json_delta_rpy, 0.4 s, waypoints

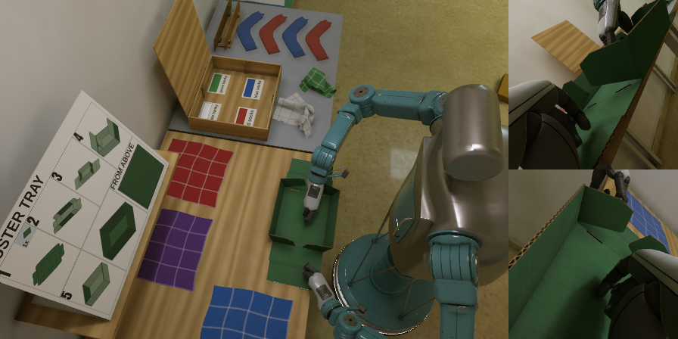R 423 11 7, 1 0 -100, 14 99 0, 39, tips 15 10 113, 15 83 114, 6 44 75. L 381 252 -3, 34 -35 -87, -60 63 -49, 26, tips 16 -18 107, 16 -75 108, 6 -44 74. Base. Camera 467 628 1256, 13 -50 -85, -97 -25 0

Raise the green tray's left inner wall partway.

{"right": {"position": {"x": -1.3, "y": -0.5, "z": -8.6}, "rotation": {"roll": 0.1, "pitch": 0.3, "yaw": 0.3}, "thumb": {"thumb_x": -0.2, "thumb_y": 0.7, "thumb_z": 0.7}, "index": {"index_x": 0.0, "index_y": 0.1, "index_z": 0.3}, "middle": {"middle_x": 0.0, "middle_y": 0.0, "middle_z": 0.1}}, "left": {"position": {"x": 3.4, "y": -0.4, "z": 14.6}, "grip": 0.28, "thumb": {"thumb_x": 0.1, "thumb_y": 0.1, "thumb_z": -0.1}, "index": {"index_x": -0.3, "index_y": -0.8, "index_z": -0.1}, "middle": {"middle_x": 0.0, "middle_y": 0.0, "middle_z": 0.3}}, "base": {"forward": 0.6, "left": 0.0, "turn_left": 0.0}}
